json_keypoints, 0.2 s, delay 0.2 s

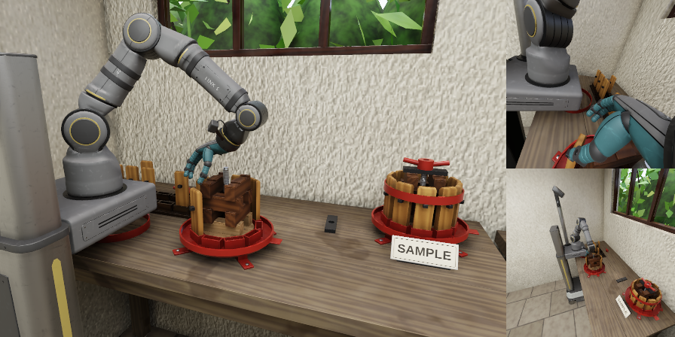R 151 -237 203, -41 28 -87, 56 83 0, 55, tips 13 5 104, 20 72 105, 5 72 105. Base. Camera -563 -678 444, 90 35 -26, 37 -93 0
{"arm": {"points": [199.4, -270.3, 307.6, 129.8, -268.2, 203.0, 171.8, -206.1, 203.1], "thumb": [12.5, 4.9, 104.4], "index": [19.9, 72.5, 105.2], "middle": [5.2, 72.3, 105.2]}, "base": [0.0, 0.0, 0.000]}

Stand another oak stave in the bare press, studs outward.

{"arm": {"points": [270.6, -172.2, 318.5, 201.0, -181.0, 214.0, 233.3, -112.0, 214.5], "thumb": [12.8, 4.2, 104.4], "index": [19.9, 73.3, 105.2], "middle": [5.1, 73.1, 105.2]}, "base": [0.0, -0.1, 0.000]}
